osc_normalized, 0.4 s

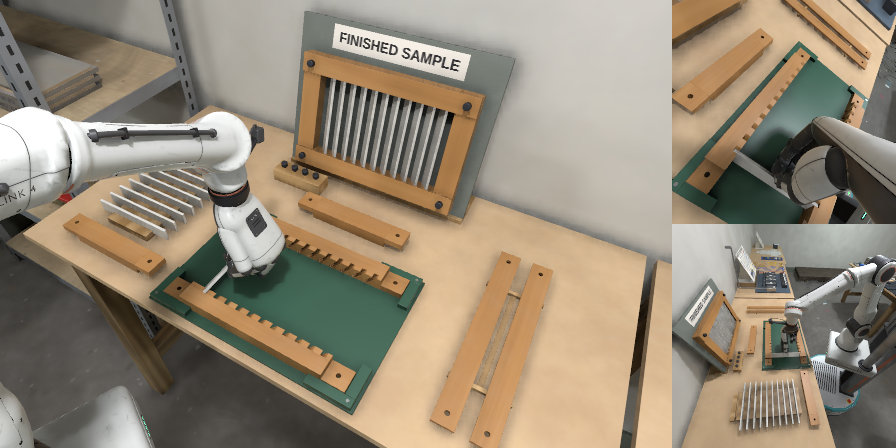R 462 277 45, -23 49 -84, 35 -77 -54, 0, tips 22 64 174, 33 75 177, 8 72 174, -14 60 80, -31 59 73. Base. Camera 283 -319 736, 40 58 -71, 82 -57 0

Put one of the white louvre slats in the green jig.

[0.000, 0.000, 0.000, 0.000, 0.000, 0.000, 0.84, -0.013, -0.174, 0.052, 0.011, 0.083, 0.025, 0.005, 0.077, 0.033, 0.001, -0.010, 0.050, 0.001, -0.011, 0.039, 0.000, 0.000, 0.000]
